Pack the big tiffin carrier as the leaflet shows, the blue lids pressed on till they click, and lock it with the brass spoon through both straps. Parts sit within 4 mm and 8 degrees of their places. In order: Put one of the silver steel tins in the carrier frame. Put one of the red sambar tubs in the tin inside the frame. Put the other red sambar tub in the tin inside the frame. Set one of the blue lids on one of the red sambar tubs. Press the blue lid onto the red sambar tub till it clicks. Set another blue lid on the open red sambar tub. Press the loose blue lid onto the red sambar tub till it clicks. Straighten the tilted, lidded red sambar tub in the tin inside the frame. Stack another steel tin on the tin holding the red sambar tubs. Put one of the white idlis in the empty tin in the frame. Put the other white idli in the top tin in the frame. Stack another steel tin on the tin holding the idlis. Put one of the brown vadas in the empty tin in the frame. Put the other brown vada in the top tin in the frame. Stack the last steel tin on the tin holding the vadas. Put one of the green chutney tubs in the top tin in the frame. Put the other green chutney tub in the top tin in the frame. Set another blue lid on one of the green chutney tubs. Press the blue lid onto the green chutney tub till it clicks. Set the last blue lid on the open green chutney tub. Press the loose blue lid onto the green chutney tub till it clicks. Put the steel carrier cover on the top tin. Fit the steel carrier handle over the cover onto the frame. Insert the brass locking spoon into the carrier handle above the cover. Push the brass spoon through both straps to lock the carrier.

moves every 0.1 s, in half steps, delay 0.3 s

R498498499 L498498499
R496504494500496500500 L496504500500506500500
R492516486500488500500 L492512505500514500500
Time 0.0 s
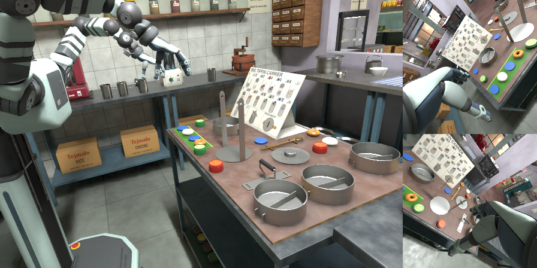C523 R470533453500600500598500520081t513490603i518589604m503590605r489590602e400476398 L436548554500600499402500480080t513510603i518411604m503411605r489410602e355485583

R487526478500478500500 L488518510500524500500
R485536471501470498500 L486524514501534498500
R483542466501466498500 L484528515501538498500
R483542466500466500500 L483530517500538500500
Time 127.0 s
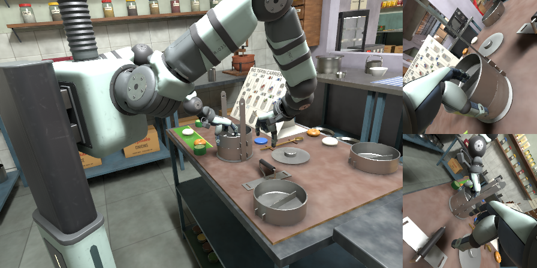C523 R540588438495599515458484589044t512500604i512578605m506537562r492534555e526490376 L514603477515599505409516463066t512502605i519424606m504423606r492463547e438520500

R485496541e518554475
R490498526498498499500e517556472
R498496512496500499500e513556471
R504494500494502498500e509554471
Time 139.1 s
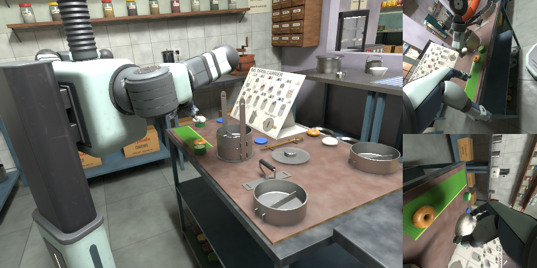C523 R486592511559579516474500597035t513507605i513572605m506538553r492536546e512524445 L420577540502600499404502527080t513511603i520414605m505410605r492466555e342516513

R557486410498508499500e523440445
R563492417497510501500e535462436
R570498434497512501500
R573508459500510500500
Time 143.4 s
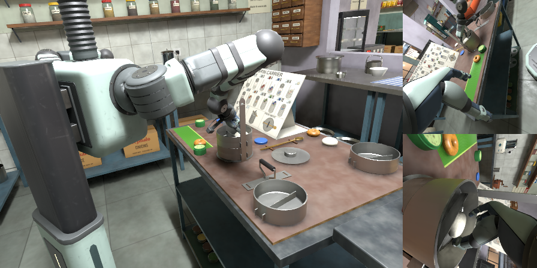C523 R527597484561579505492500600041t513503605i513575605m506538553r492535547e534515412 L420577540502600499404502527080t513511603i520414605m505410605r492466555e342516513

R511394500500508506500m500499504
R518398496499510508500
R528408489499512508500
R538434478501512509500
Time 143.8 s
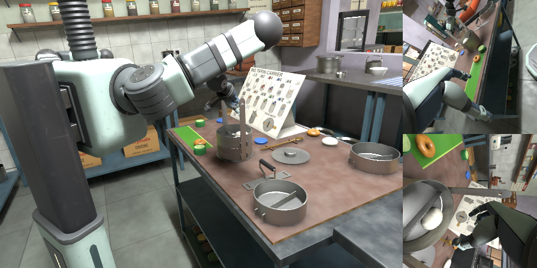C523 R528578485558581502496500600041t513503605i513575605m506537560r492533554e531504409 L420577540502600499404502527080t513511603i520414605m505410605r492466555e342516513

R548464464501512509500e512506451
R559494452501512509500
R567522442501510509500
R567542435501510509500
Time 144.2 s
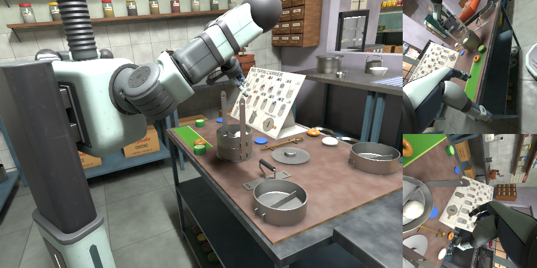C523 R532560484554584498503500600040t513503605i513575605m506536562r492534555e529495400 L420577540502600499404502527080t513511603i520414605m505410605r492466555e342516513

R562552431501510509500
R558554430501510509500
R553552426503512510500
R551548421503514510500
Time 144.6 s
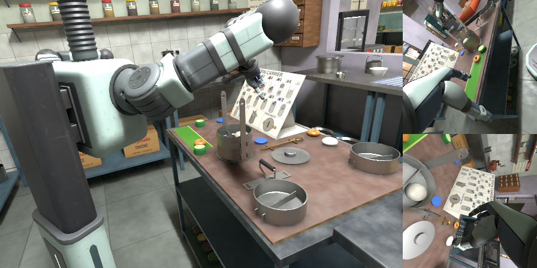C523 R547562472546588494513500599040t513503605i513575605m506536562r492534555e534503386 L420577540502600499404502527080t513511603i520414605m505410605r492466555e342516513

R546544417503514510500
R545542414503514510500
R543542414502514511500
R544544416504514512500
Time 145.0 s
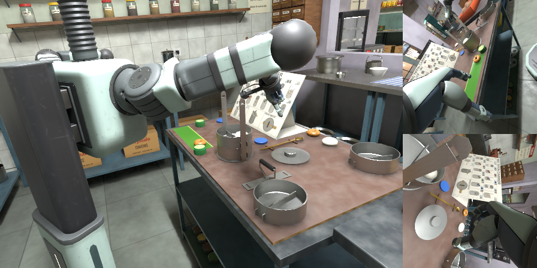C523 R559574456539592491521500598040t513503605i513575605m506536562r492534555e536514370 L421577540502600499404502527080t513511603i520414605m505410605r492466555e342516513

R547548420505514510500
R547550421503514510500
R547550421504514508500
R541544430504512508500
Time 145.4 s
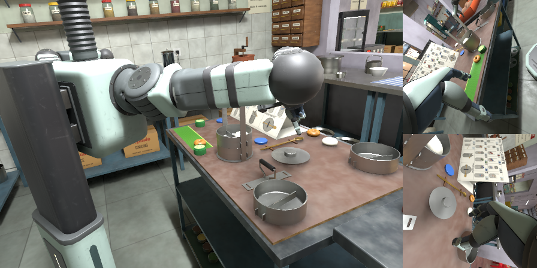C523 R569584437530595490532500595040t513503605i513575605m506536562r492534555e532526354 L421577540502600499404502527080t513511603i520414605m505410605r492466555e342516513

R532534444504510508500
R520522465
R508508486
hold
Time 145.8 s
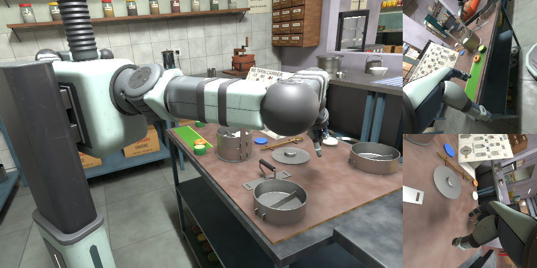C523 R578594423523597490540500592040t513503605i513575605m506536562r492534555e527535345 L421577540502600499404502527080t513511603i520414605m505410605r492466555e342516513

hold
hold
hold
R497496501
